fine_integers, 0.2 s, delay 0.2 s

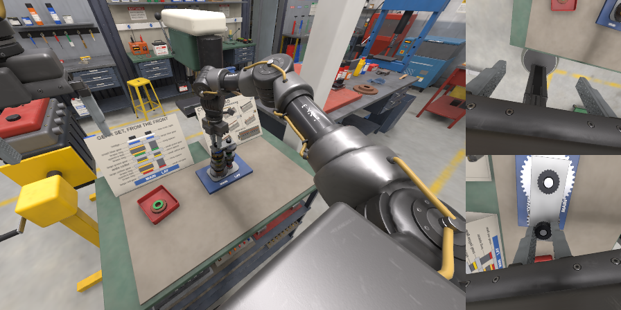R 652 -330 237, 0 0 -100, -96 -29 0, 24. L 454 56 555, 0 0 -100, 0 -100 0, 110. Base. Head -35 43. Camera 118 -47 724, 60 -42 -68, -57 -82 0
65207,-33006,23700,-25215,18701,-35,2376,45397,5616,55485,31415,7,0,11000,0,0,0,-6101,7494

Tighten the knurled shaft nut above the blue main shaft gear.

65234,-33016,23671,-12957,28613,-50,0,45405,5589,55475,31414,5,5,11000,3,-2,-2,-6098,7493
